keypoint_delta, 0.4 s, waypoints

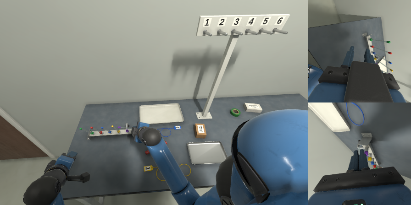R -103 646 447, -42 65 63, -22 60 -77, 6. L -353 585 255, -25 67 70, 40 -58 71, 34. Base. Head -29 44. Camera 743, 0 70 71, 100 0 0

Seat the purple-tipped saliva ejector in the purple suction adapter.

R492501491460490480449483468 L500500500 B500500500 E501500
